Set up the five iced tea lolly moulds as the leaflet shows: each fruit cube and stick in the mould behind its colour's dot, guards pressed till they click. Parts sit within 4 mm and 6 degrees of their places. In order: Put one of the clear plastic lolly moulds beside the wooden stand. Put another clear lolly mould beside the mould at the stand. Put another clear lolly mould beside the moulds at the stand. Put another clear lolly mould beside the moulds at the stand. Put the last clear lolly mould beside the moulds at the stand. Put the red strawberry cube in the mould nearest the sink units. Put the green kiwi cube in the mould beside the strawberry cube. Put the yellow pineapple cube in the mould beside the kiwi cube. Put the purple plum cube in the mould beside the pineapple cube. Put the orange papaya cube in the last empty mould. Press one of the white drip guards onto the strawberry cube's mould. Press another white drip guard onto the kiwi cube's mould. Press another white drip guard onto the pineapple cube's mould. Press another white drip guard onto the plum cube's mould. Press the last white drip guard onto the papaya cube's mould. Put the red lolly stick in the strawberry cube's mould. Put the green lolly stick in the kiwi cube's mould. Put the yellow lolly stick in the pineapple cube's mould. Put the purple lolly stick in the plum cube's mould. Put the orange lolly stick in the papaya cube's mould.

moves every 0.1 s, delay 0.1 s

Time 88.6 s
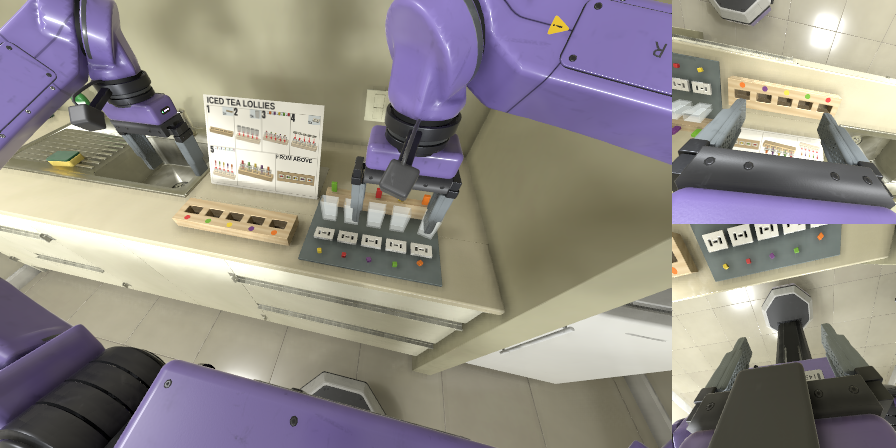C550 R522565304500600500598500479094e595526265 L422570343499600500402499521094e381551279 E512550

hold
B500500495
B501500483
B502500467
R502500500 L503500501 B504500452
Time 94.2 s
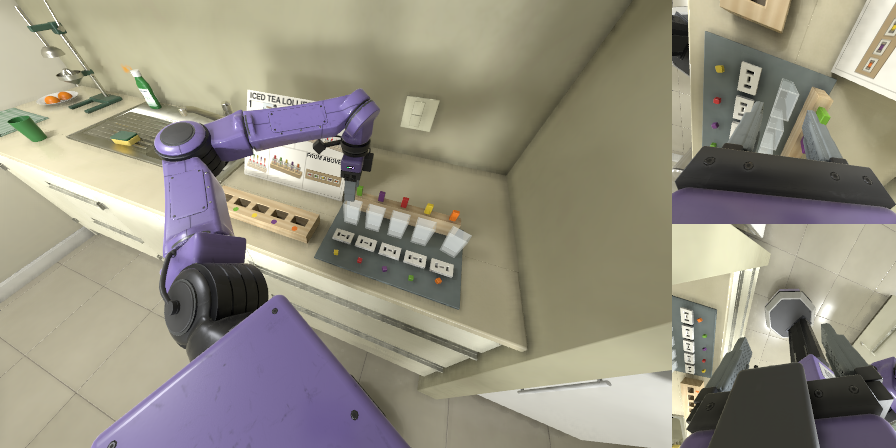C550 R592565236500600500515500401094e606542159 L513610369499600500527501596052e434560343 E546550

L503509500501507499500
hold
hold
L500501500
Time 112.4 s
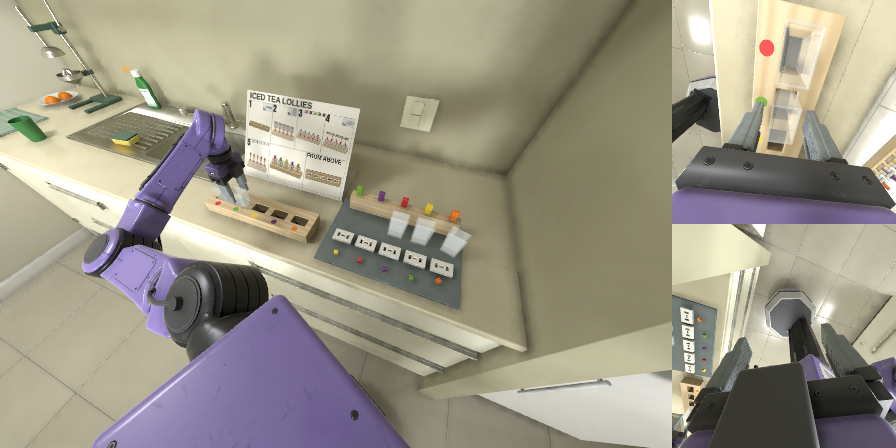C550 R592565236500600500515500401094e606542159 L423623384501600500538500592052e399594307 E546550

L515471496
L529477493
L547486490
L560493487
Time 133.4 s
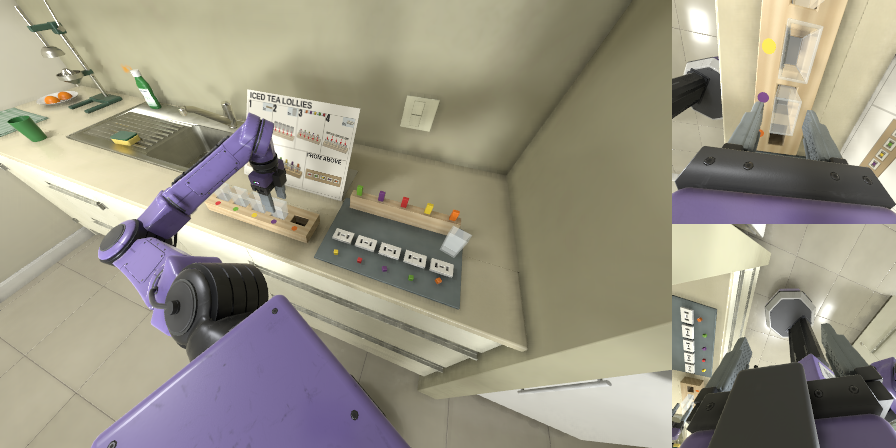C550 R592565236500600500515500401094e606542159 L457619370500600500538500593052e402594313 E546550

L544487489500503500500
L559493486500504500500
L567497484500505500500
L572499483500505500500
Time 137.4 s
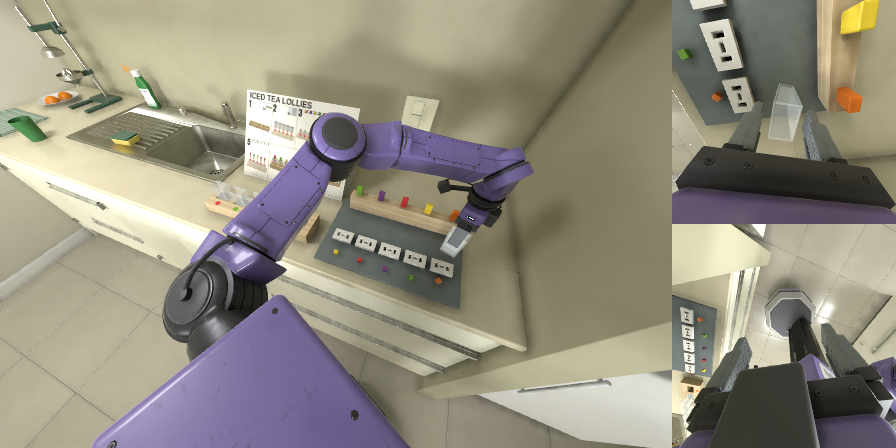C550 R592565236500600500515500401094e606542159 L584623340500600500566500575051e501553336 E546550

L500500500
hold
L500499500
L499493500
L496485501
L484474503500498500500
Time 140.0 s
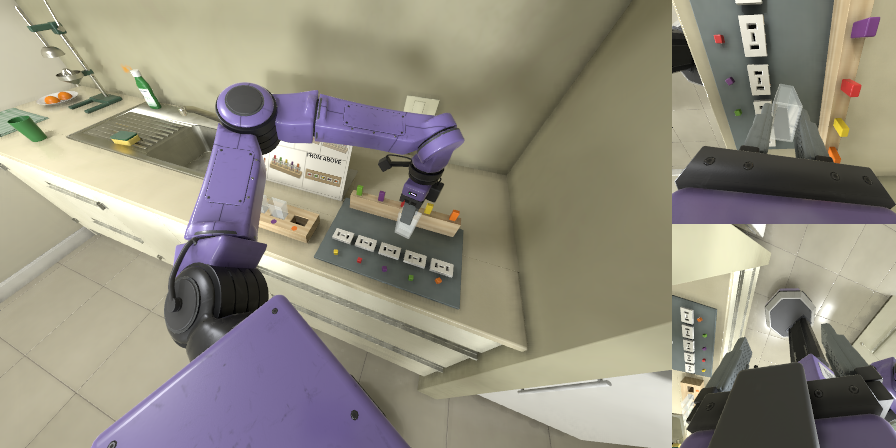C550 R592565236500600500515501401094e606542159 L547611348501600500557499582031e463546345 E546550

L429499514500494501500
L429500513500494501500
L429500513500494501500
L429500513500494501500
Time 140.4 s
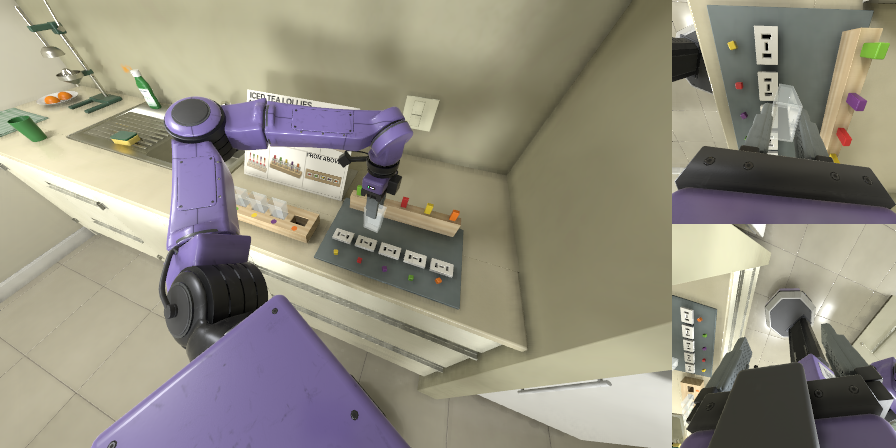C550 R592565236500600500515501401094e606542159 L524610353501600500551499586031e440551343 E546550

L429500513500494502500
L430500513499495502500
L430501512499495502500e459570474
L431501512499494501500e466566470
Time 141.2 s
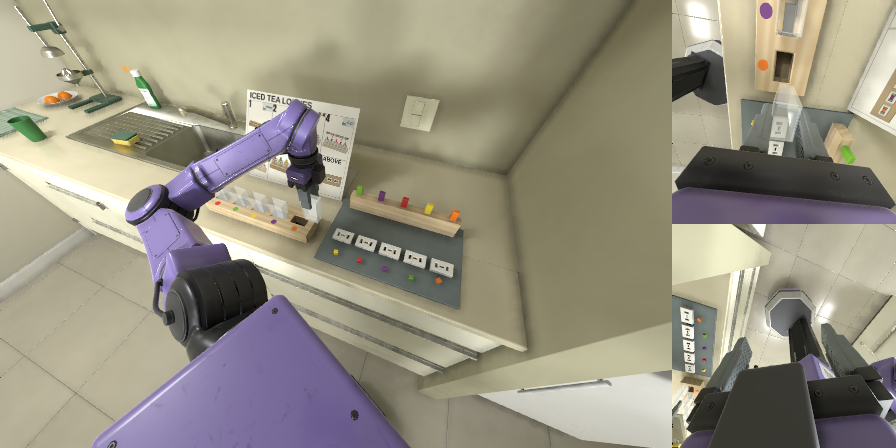C550 R592565236500600500515500401094e606542159 L484610361502600500542499591031e410586327 E546550

L483505503
L492503502
L497501501
hold
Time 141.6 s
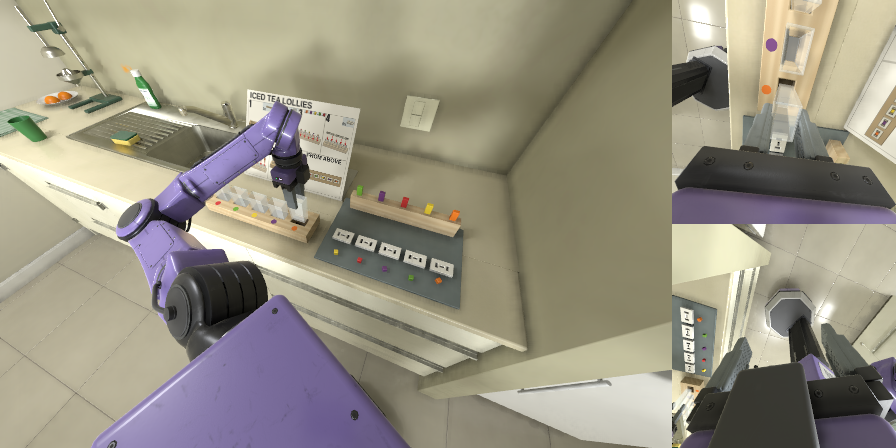C550 R592565236500600500515500401094e606542159 L473612363500600500538500592031e407589323 E546550

hold
hold
L500504500
L501509500
L501517500
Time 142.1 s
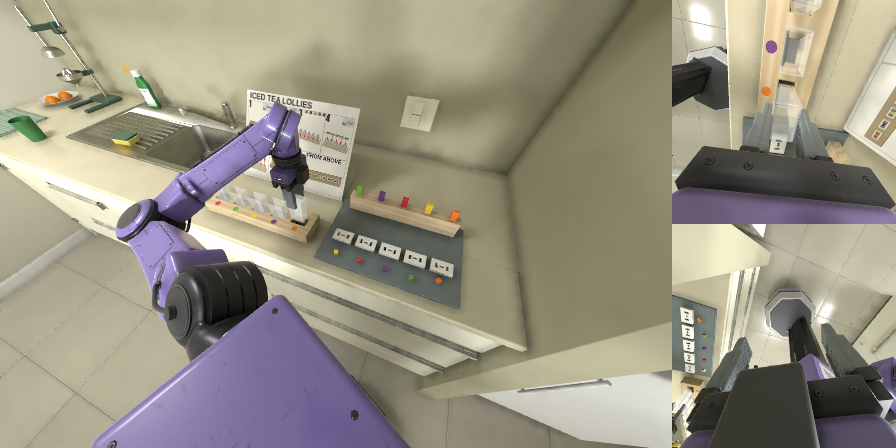C550 R592565236500600500515500401094e606542159 L473612363500600500538500592031e407590322 E546550

L500523500
L500524500
L500522500
L500517500
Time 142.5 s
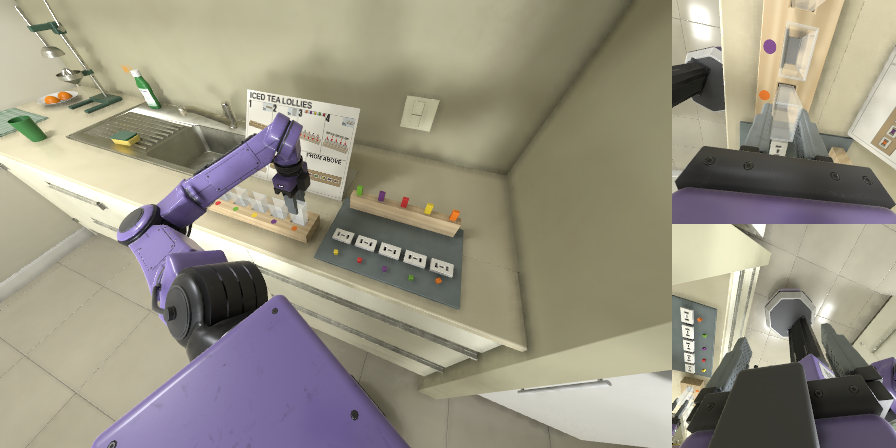C550 R592565236500600500515500401094e606542159 L473618363500600500538500592031e407592321 E546550

L500513500
hold
hold
hold
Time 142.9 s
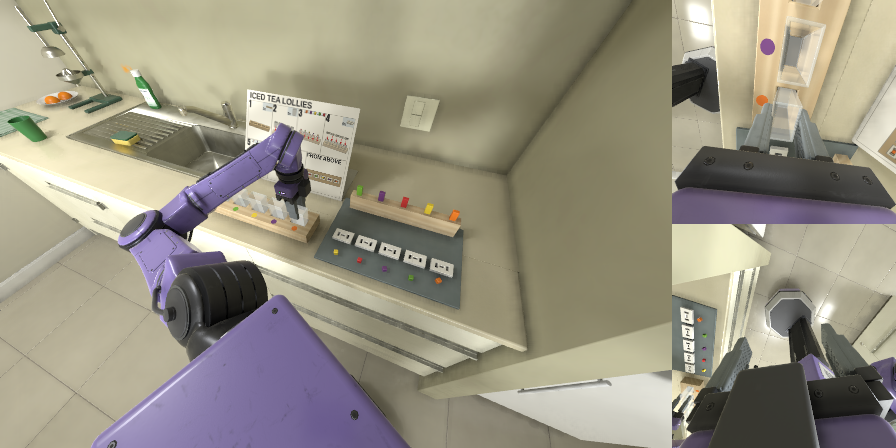C550 R592565236500600500515500401094e606542159 L473623363500600500538500592031e407595320 E546550

hold
L500502500500500500521
hold
hold
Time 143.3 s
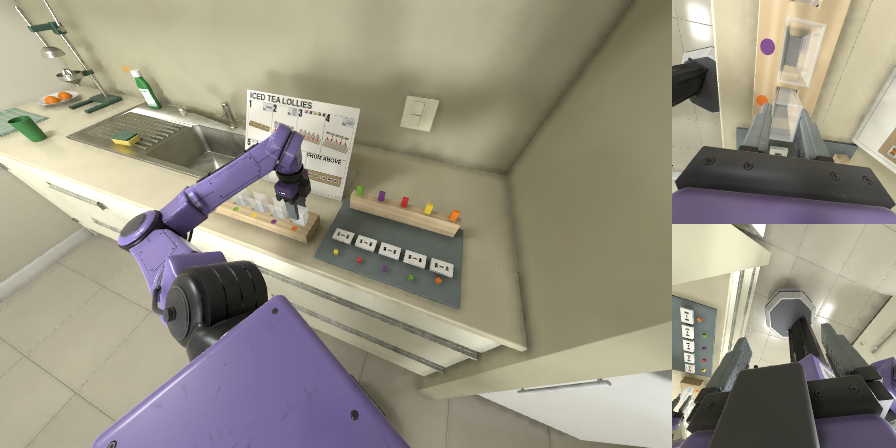C550 R592565236500600500515500401094e606542159 L473623363500600500538500592048e406595320 E546550

hold
L500498500
L500493500
L500486499
L502475498
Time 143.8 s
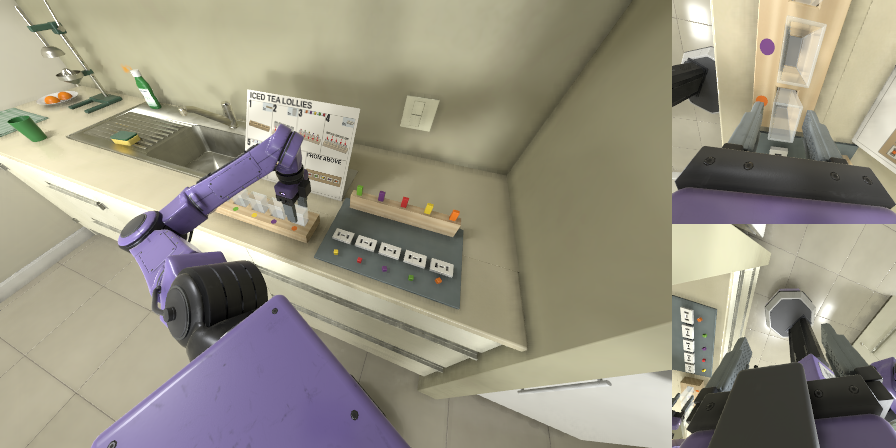C550 R592565236500600500515500401094e606542159 L473623363500600500538500592052e406595319 E546550

L506468495
L517471488
L529481480500500500474
L542497471
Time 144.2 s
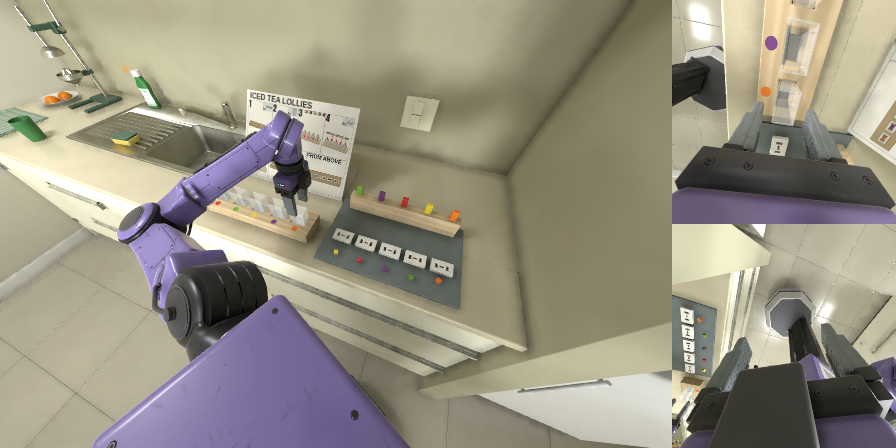C550 R592565236500600500515500401094e606542159 L475615362500600500538500592052e407591322 E546550

L550511465e516482522
L555520461e518473524
L556525460e522457527
L557527459
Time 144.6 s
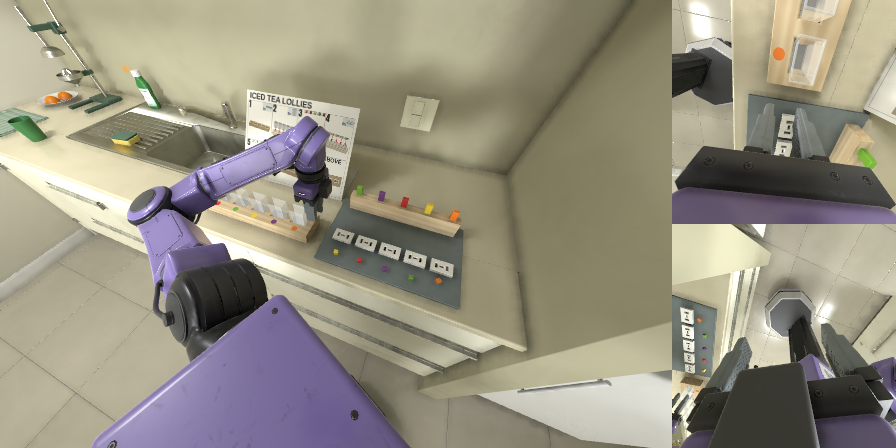C550 R592565236500600500515500401094e606542159 L489616352499600501539500592026e412585329 E546550

L556529459
L554528460
L549526463
L540521470
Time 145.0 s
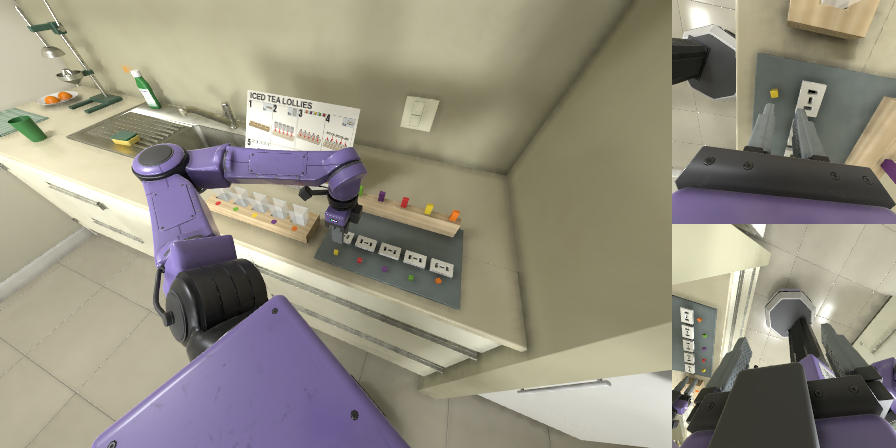C550 R592565236500600500515500401094e606542159 L505623341498600501539499592026e424565339 E546550

L529515478
L517509487
hold
hold
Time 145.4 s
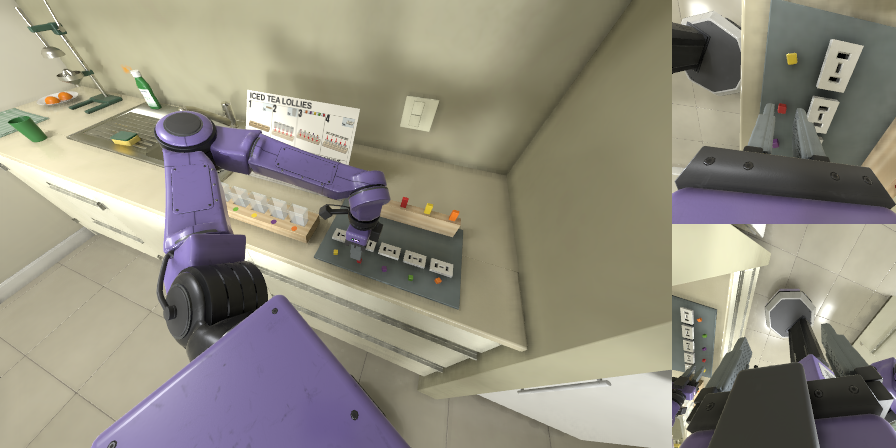C550 R592565236500600500515500401094e605542159 L517630332499600501538500592026e436555343 E546550

hold
hold
L501505499
L501511499
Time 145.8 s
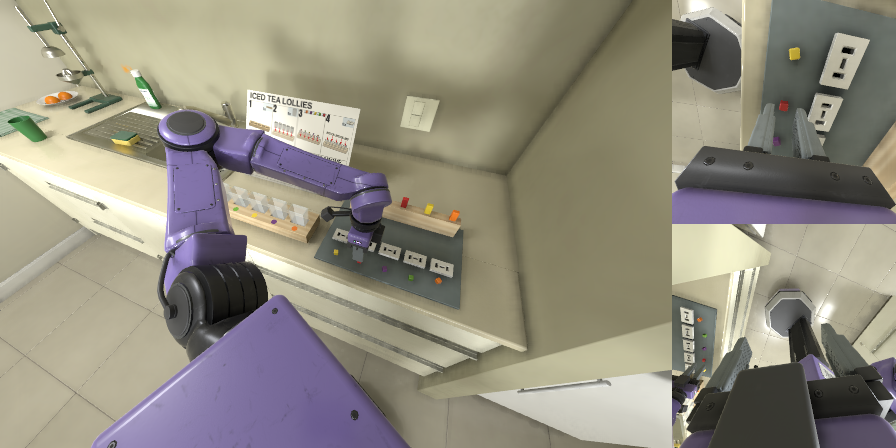C550 R592565236500600500515500401094e606542159 L518630331500600500538500592026e437555343 E546550

L500518500
L500522500
L500520500
L500516500
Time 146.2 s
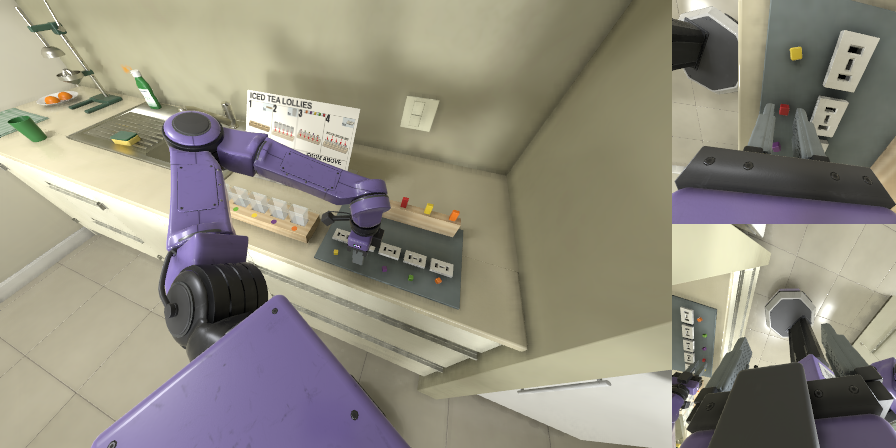C550 R592565236500600500515500401094e606542159 L518635331500600500538500592026e438556344 E546550

hold
L500505500
hold
L500501500500500500484
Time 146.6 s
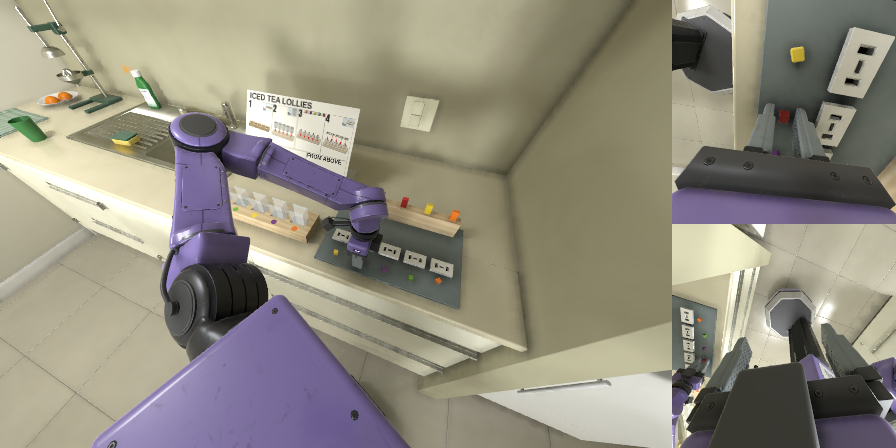C550 R592565236500600500515500401094e606542159 L518639331500600500538500592026e439557345 E546550

L500500500
hold
hold
L500499500
L500494500
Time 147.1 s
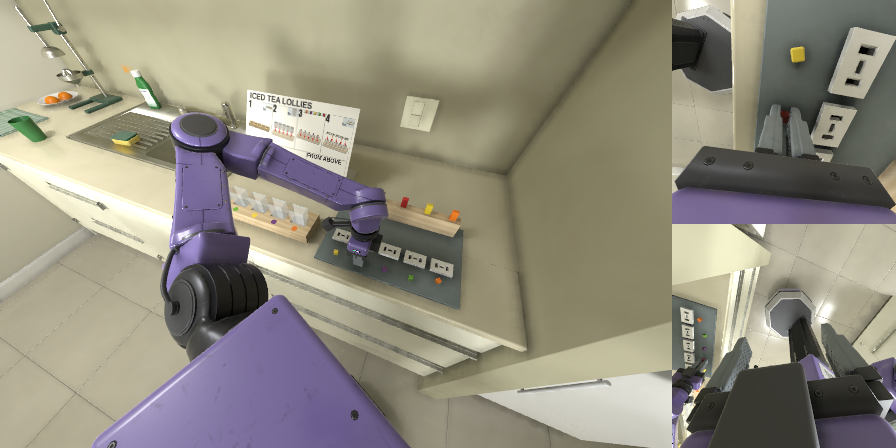C550 R592565236500600500515500401094e606542159 L518639331500600500538500592012e440557345 E546550

L499486500
L497471501
L494458503
L488450506
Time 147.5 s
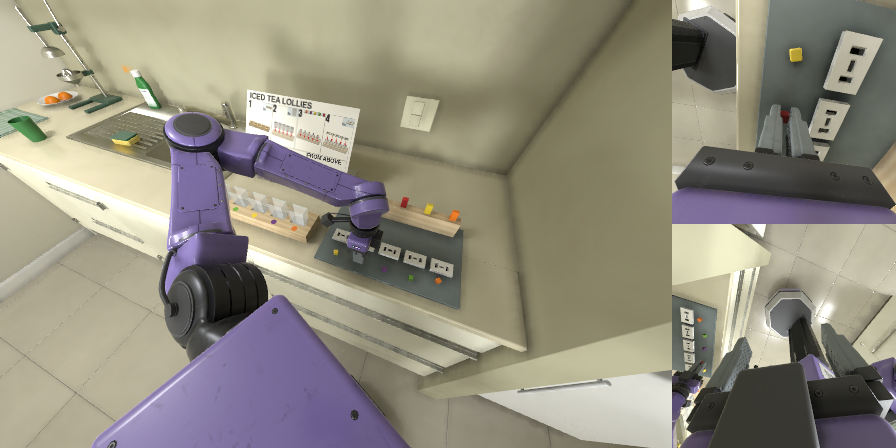C550 R592565236500600500515500401094e606542159 L517634332500600500538500592012e438556344 E546550

L483449508
L482459509
L484472508
L489485505
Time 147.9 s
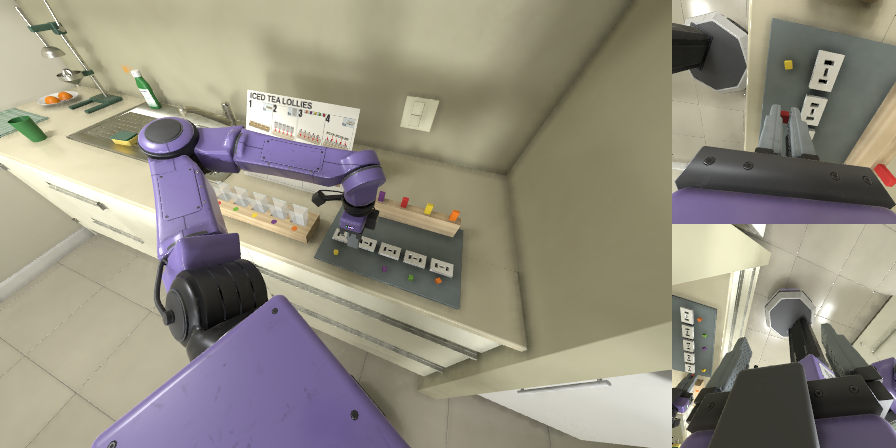C550 R592565236500600500515500401094e606542159 L513619334501600500538499592012e430557341 E546550

hold
hold
hold
hold
L497495502
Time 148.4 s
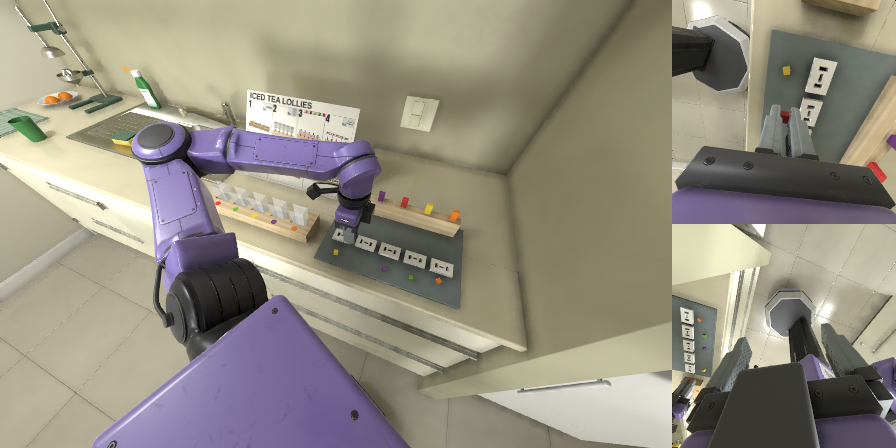C550 R592565236500600500515500401094e606542159 L511617335500600500538500592012e427559339 E546550

L491490505
L478488512
L463489520
L449493527e464572479
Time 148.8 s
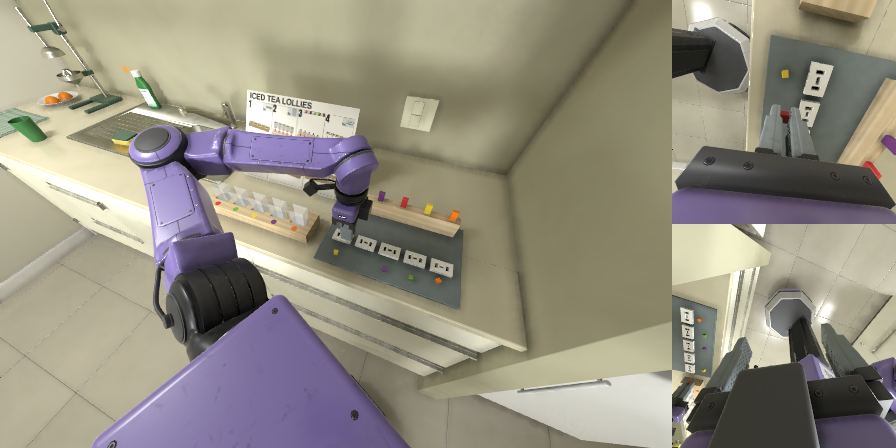C550 R592565236500600500515500401094e605542159 L508614337500600500538500592012e424561338 E546550

L440497531e465576471
L435500533
L432501534
L431501534
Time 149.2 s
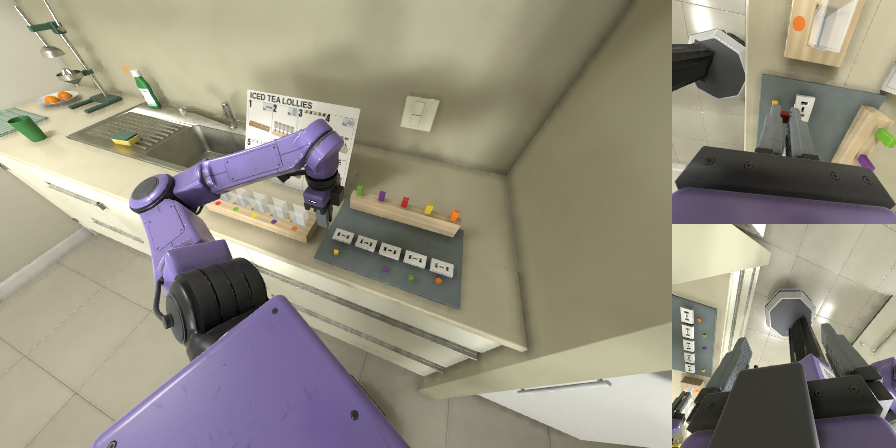C550 R592565236500600500515500401094e606542159 L492612346501600500539499592012e413584330 E546550

L430500534
L429500535e474502462
L429500536e477495466
L430500536e480492470
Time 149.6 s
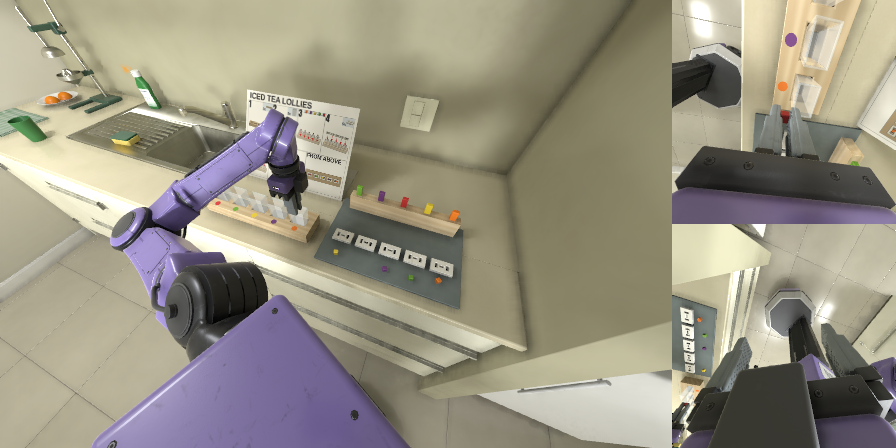C550 R592565236500600501515501401094e606542159 L471612357501600500538500592012e404592318 E546550

L431499536
L431499536
L431499536
L431500536
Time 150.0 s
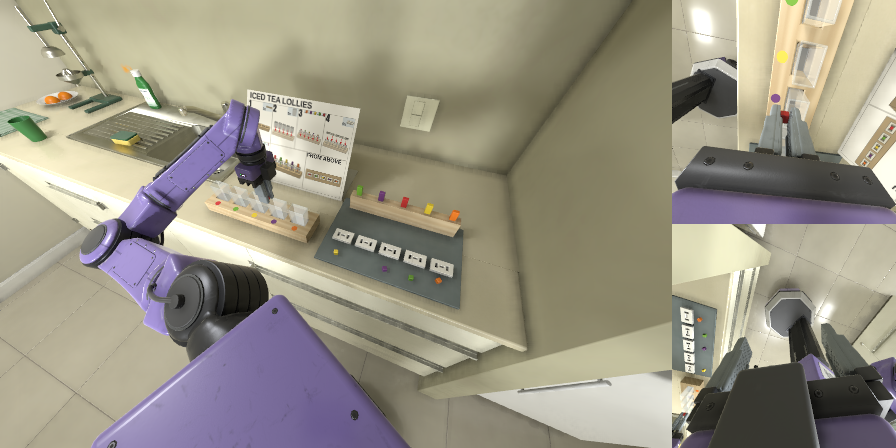C550 R592565236500600500515501401094e606542159 L449612368501600499538500592012e399590309 E546550

L431500536
L431500536
L432501535
L436506533
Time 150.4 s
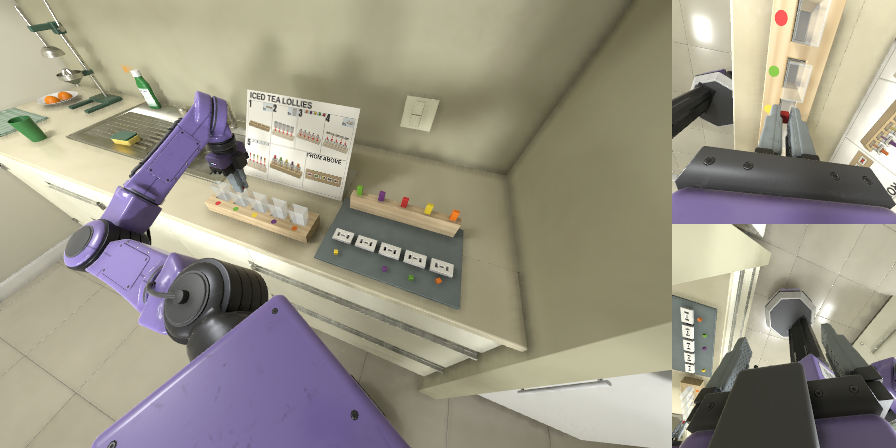C550 R592565236500600501515501401094e606542159 L431612378501600499538500592012e397587307 E546550

L442511529
L458515522
L473516514
L487512507
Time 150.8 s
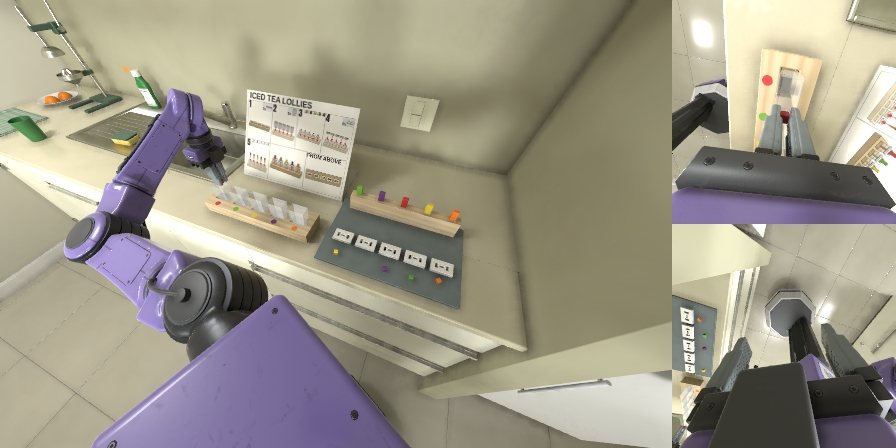C550 R592565236500600501515501401094e606542159 L410615389501600499538501592012e398584309 E546550

L494507503
hold
hold
hold
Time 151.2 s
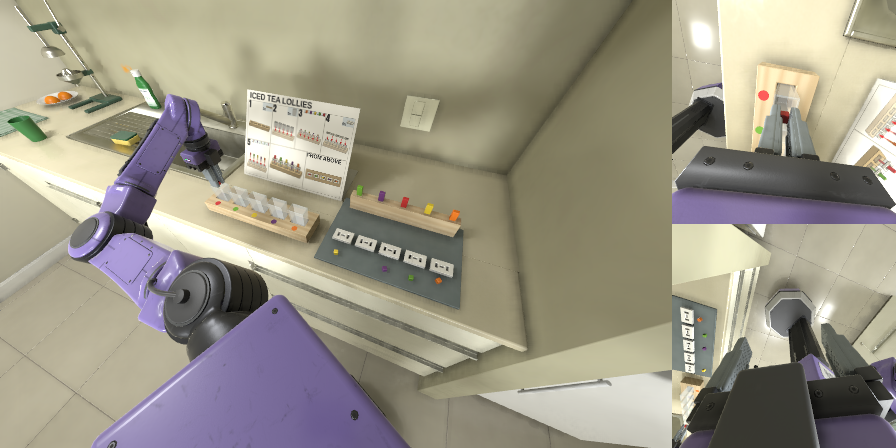C550 R592565236500600500515500401094e606542159 L407618390500600500538500592012e398585310 E546550

hold
L500500499500500500510
hold
hold
hold
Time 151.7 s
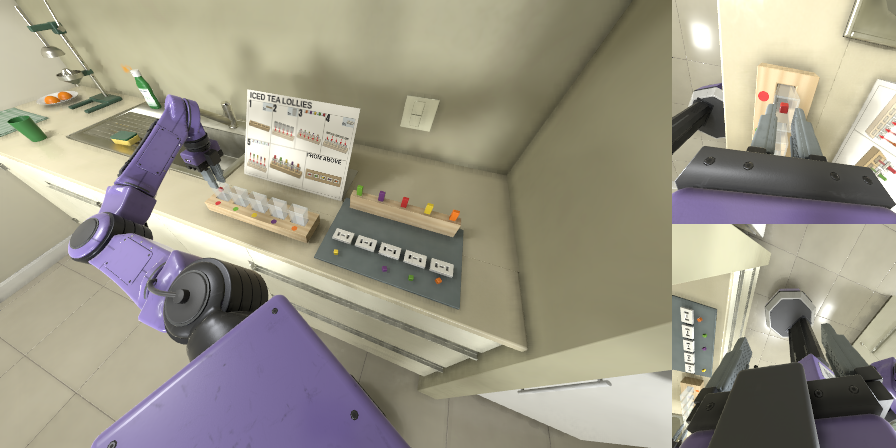C550 R592565236500600500515500401094e606542159 L406618390500600500538500592022e398585310 E546550

L500499499
L502494498
L507488496
L521484490500499500500
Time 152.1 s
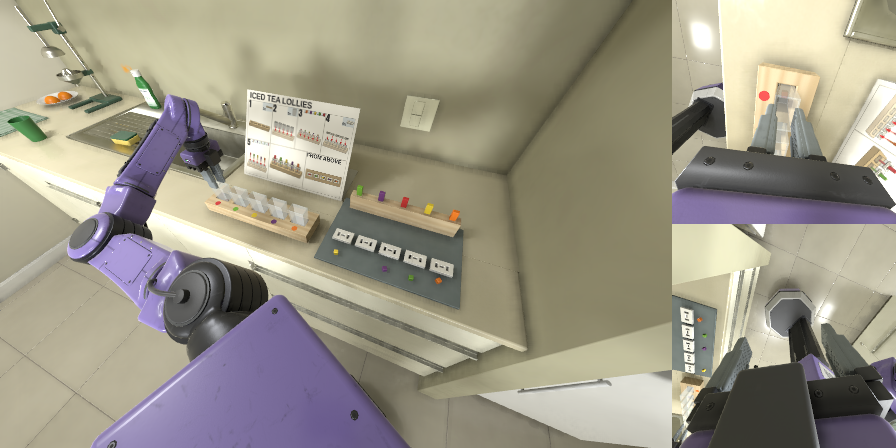C550 R592565236500600500515500401094e606542159 L407618390500600500538500592022e398585309 E546550

L537484482500498500500
L552488474
L561494469500498500500
L566499467499498500500
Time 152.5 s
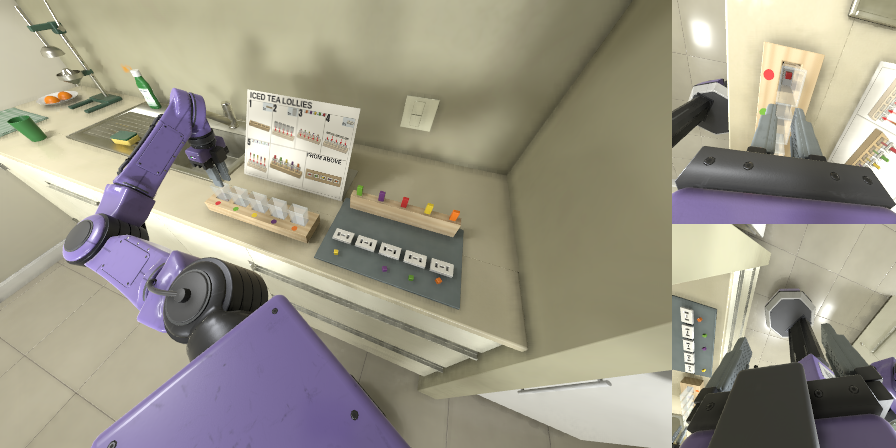C550 R592565236500600500515500401094e606542159 L416613386500600500537500593022e397585308 E546550

L568501466499498499500
L569502465499498499500
L569502465499498499504
L570502464499498499500
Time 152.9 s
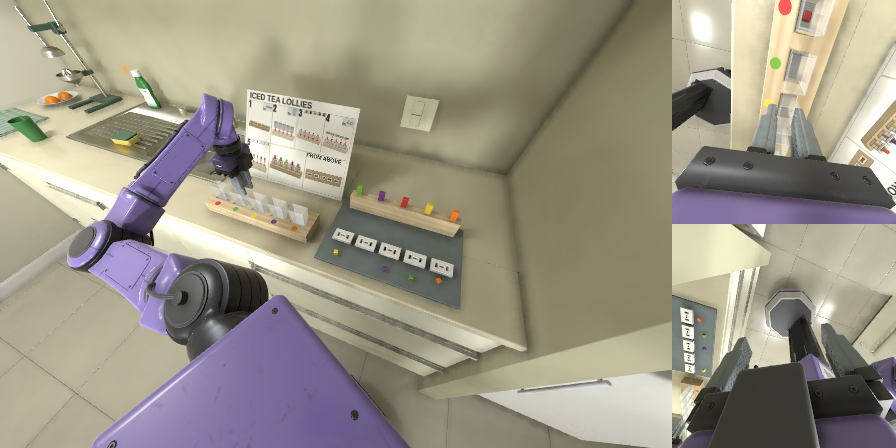C550 R592565236500600500515500401094e606542159 L437613375499600500535500594022e398588307 E546550

L570502464499497499500
L570502465
L569502465500498500500
L569502465500498500500
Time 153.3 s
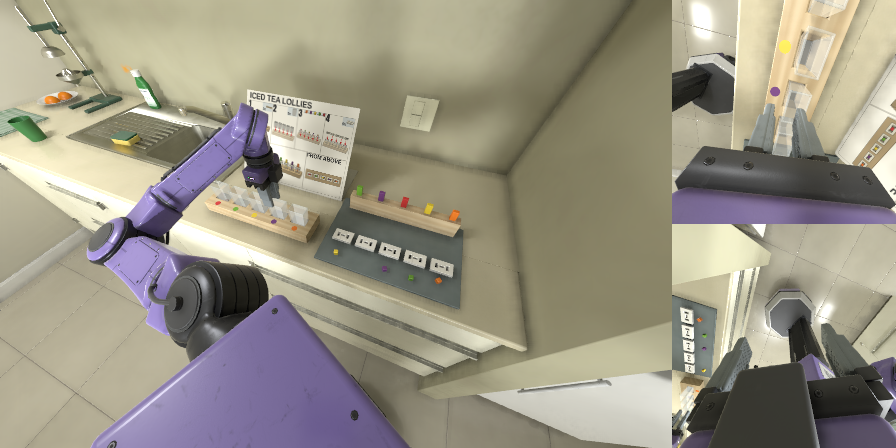C550 R592565236500600500515500401094e606542159 L458614364500600500532500595026e401591313 E546550

L570501465500498499500
L570501465499498499500
L570501465499498499500
L568501465500497499500e531449540
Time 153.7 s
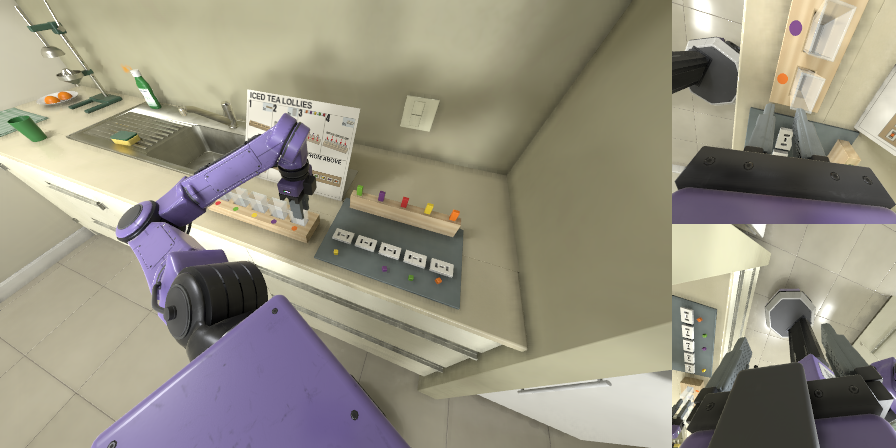C550 R592565236500600500515500401094e606542159 L480614354499600500531500595026e408590324 E546550

L567501466500497499500e535430536
L568502464500497499500e543418532
L569502464499496498500e555422528
L570502463e565432523
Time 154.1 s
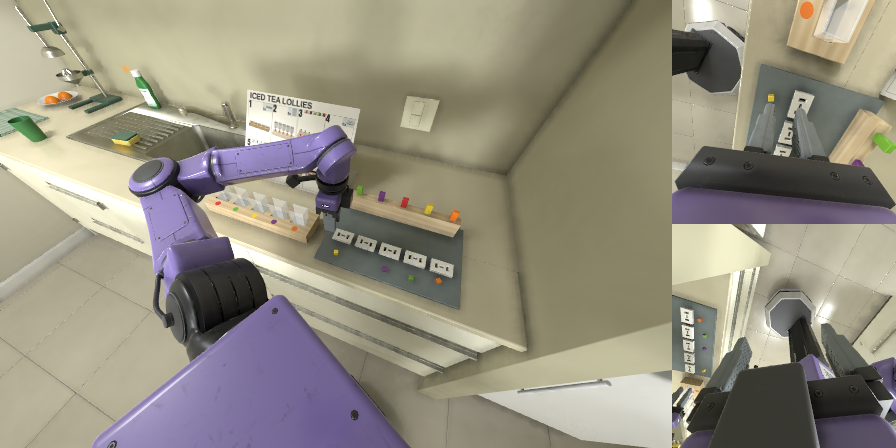C550 R592565236500600500515500401094e606542159 L502615343498600501529499596026e419570336 E546550

L571502463498497498500e572446519
L571503463499497498500
L571504463
L570508464499498498500
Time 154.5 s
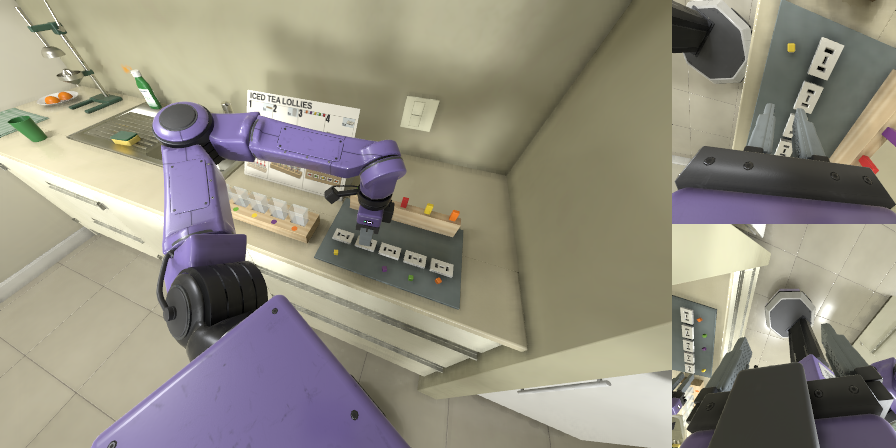C550 R592565236500600500515500401094e606542159 L523615332498600501525499597026e441550343 E546550

L568515465499498498500
L558527470
L545536476
L529536484499499498500
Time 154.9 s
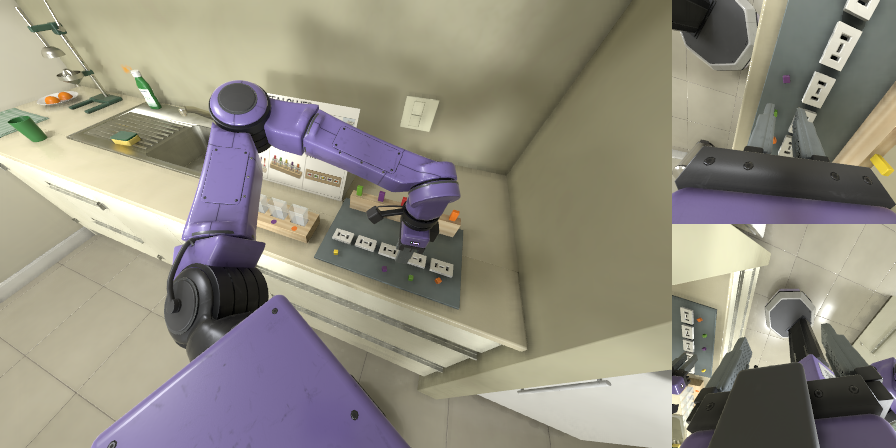C550 R592565236500600500515500401094e605542159 L544619322499600501523499597026e466545344 E546550

L516530491
L507519496
L503510499
hold
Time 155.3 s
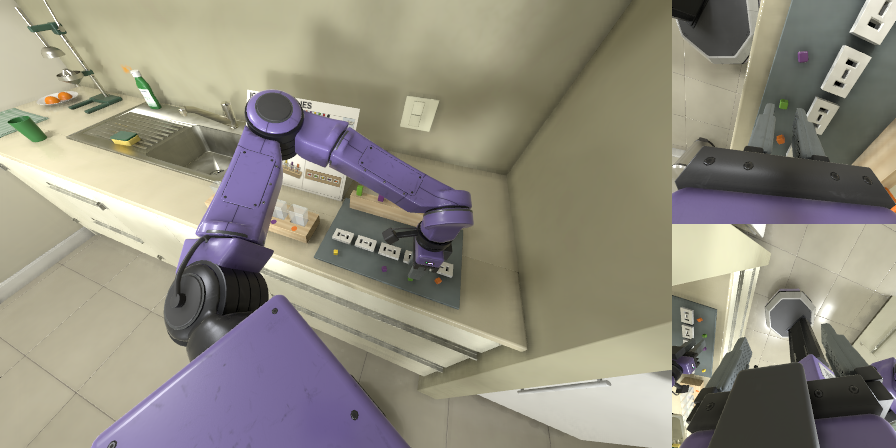C550 R592565236500600500515500401094e605542159 L551629318499600500522500597026e476548344 E546550

hold
hold
hold
L500505500
L500511500
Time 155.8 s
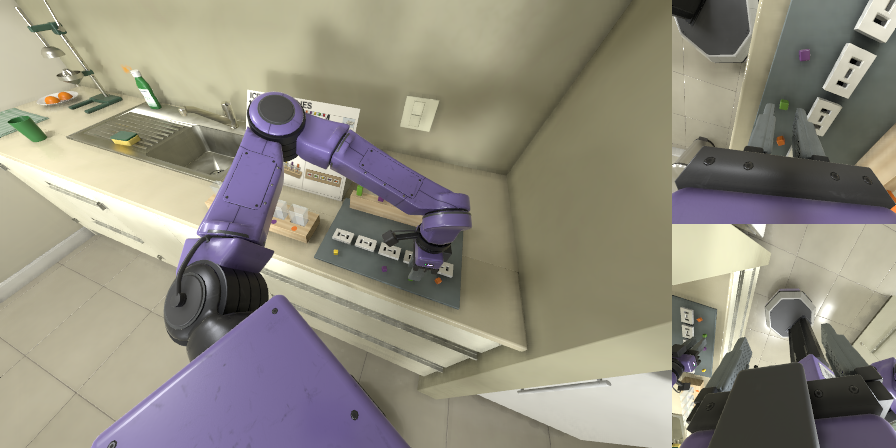C550 R592565236500600500515500401094e606542159 L551630318500600500522500598026e476549345 E546550

L500518500500501500500
L500522500
L500521500
L499516500
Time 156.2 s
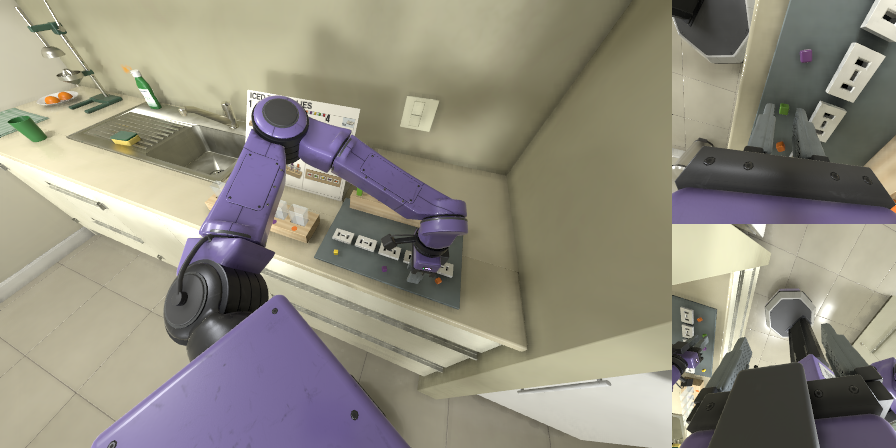C550 R592565236500600500515500401094e606542159 L551635318500600500523500597026e477551345 E546550

hold
hold
L500502500
L500501500500500500484
